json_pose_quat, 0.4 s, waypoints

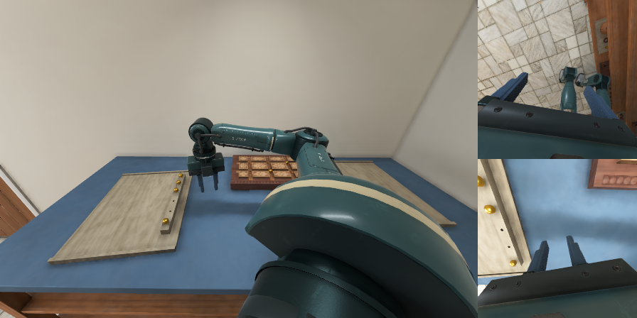R 411 -401 99, 0 -1 -100, -68 -73 1, 36. L 300 280 148, 1 1 -100, 0 -100 -1, 110. Base. Head -57 30. Camera 78 -76 473, 47 -73 -50, -84 -54 0
{"right": {"position": [0.411, -0.401, 0.099], "rotation": [0.005, 0.930, -0.366, -0.001], "gripper": 0.036}, "left": {"position": [0.300, 0.280, 0.148], "rotation": [0.003, -1.000, 0.000, -0.004], "gripper": 0.110}, "base": [0.000, 0.000, 0.000], "head": [-0.999, 0.522]}

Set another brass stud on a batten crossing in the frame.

{"right": {"position": [0.468, -0.253, 0.086], "rotation": [0.002, 0.952, -0.305, -0.002]}, "head": [-0.996, 0.520]}
